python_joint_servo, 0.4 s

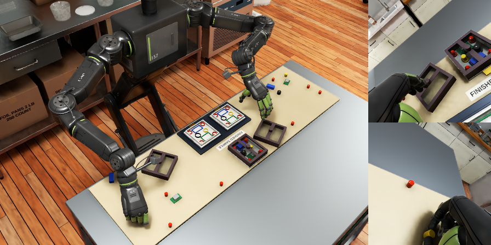R joints 72 66 -80 79 -119 52 -139, 573 -479 15, 0 0 -100, 94 -33 -1, 2, tips 18 34 106, 19 58 108, 6 43 71, -10 40 63, -21 39 56. L joints 79 44 -78 115 50 -84 70, 504 141 89, -1 0 -100, -100 0 1, 96, tips 15 16 121, 21 -109 122, 4 -110 124, -12 -111 119, -28 -108 100. Torso joints 440. Base. Camera 1146 -780 1122, -53 45 -72, 65 76 0
right.servo_j([1.256, 1.153, -1.401, 1.372, -2.081, 0.903, -2.420])
right.gripper.move(0.002)
right.move_thumb(0.018, 0.034, 0.106)
right.move_index(0.019, 0.058, 0.108)
right.move_middle(0.006, 0.043, 0.071)
right.move_ring(-0.010, 0.040, 0.063)
right.move_little(-0.021, 0.039, 0.056)
left.servo_j([1.372, 0.760, -1.370, 2.001, 0.866, -1.460, 1.225])
left.gripper.move(0.096)
left.move_thumb(0.015, 0.016, 0.121)
left.move_index(0.021, -0.109, 0.122)
left.move_middle(0.004, -0.110, 0.124)
left.move_ring(-0.012, -0.111, 0.119)
left.move_little(-0.028, -0.108, 0.100)
torso.move(0.440)
base.move(0.000, 0.000, 0.000)

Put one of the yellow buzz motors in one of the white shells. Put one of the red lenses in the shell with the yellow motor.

right.servo_j([1.255, 1.155, -1.400, 1.375, -2.081, 0.905, -2.420])
right.gripper.move(0.000)
right.move_thumb(0.018, 0.036, 0.105)
right.move_index(0.019, 0.055, 0.106)
right.move_middle(0.006, 0.043, 0.066)
right.move_ring(-0.010, 0.040, 0.059)
right.move_little(-0.021, 0.040, 0.053)
left.servo_j([1.359, 0.797, -1.367, 1.893, 0.870, -1.361, 1.114])
left.move_thumb(0.015, 0.017, 0.121)
left.move_index(0.022, -0.110, 0.123)
left.move_ring(-0.012, -0.110, 0.119)
